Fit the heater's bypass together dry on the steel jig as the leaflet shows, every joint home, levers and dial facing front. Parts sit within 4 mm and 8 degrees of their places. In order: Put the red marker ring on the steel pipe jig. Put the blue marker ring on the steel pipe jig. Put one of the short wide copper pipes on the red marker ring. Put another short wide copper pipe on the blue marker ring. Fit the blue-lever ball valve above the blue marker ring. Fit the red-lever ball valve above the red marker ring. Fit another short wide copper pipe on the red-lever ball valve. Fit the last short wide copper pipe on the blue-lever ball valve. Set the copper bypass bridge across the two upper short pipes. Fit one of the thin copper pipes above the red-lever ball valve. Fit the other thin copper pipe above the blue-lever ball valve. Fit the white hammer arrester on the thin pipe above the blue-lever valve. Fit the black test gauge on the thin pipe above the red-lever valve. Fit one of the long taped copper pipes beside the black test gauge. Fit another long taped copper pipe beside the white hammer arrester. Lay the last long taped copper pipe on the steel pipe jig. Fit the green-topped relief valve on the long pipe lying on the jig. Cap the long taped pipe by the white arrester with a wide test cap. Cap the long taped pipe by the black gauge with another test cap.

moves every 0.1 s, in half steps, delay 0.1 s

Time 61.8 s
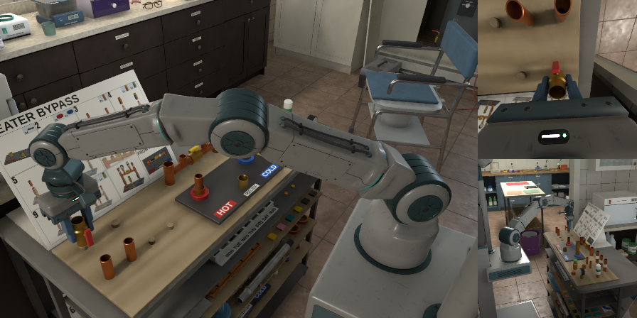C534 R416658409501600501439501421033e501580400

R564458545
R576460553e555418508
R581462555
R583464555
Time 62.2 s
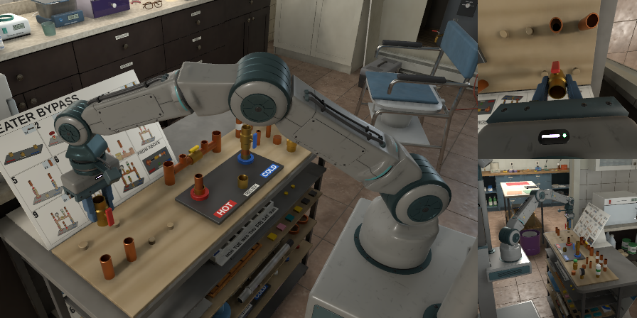C534 R430649419500600501439501421033e514560402

R584466558
R584470558
R584474556
R584476558500498500500
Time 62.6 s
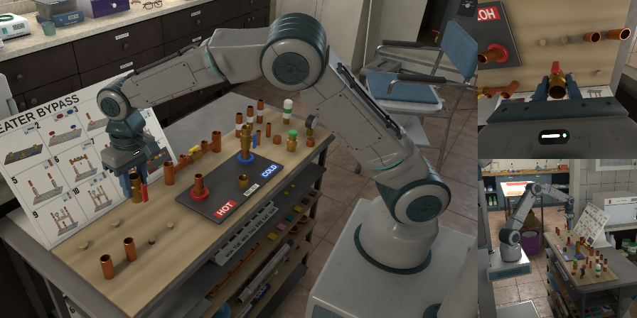C534 R446643429500600500439501421033e523550405

R584480558
R587484559
R584488556
R575492551
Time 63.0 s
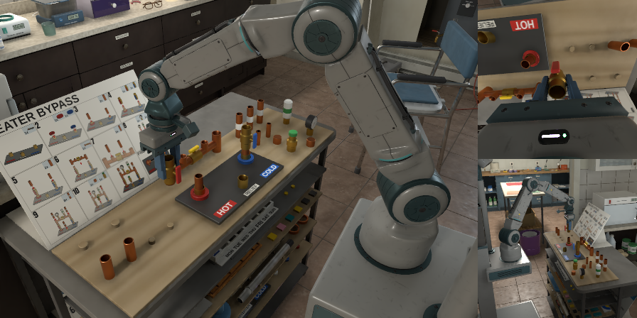C534 R463639441500600500440500420033e536540410

R563498543
R542508528
R521516515
R509512505
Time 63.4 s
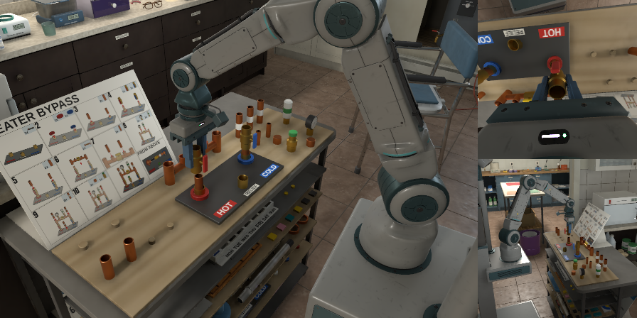C534 R477639451500600500440500420033e543536413

hold
hold
hold
hold
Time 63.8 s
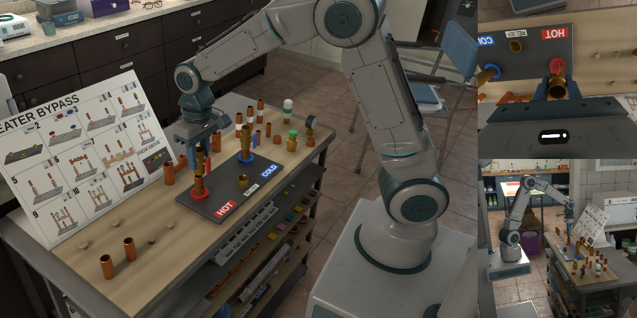C534 R478641451500600500440500420033e543536413

hold
R498508501500498500500
R498518501502498499500
R500524500
R499520498
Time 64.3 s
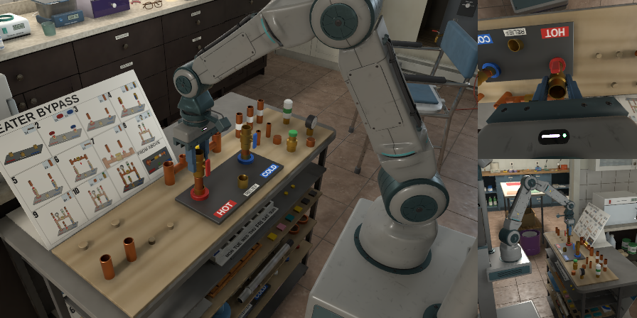C534 R478643451501600501440501420033e542537413

R500520500
R500520500
R502518499
R500512500
